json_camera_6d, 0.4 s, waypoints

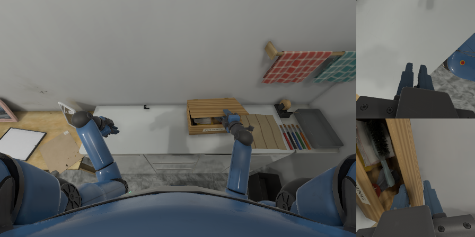R 273 -26 785, -5 -50 86, -2 -86 -50, 30. L -357 69 774, 18 29 94, 55 76 -34, 13. Base. Head 0 58. Camera 882, 0 -53 -85
{"right": {"position": [0.273, -0.026, 0.785], "rotation": [-0.998, 0.044, -0.034, -0.020, -0.863, -0.505], "gripper": 0.030}, "left": {"position": [-0.357, 0.069, 0.774], "rotation": [0.813, -0.581, 0.025, 0.554, 0.761, -0.336], "gripper": 0.013}, "base": [0.000, 0.000, 0.000], "head": [0.002, 1.011]}

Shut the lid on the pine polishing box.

{"right": {"position": [0.273, 0.001, 0.803], "rotation": [-0.998, 0.047, -0.032, -0.022, -0.842, -0.539], "gripper": 0.030}, "left": {"position": [-0.357, 0.069, 0.775], "rotation": [0.814, -0.580, 0.025, 0.553, 0.762, -0.337], "gripper": 0.013}, "base": [0.000, 0.000, 0.000], "head": [0.009, 1.011]}
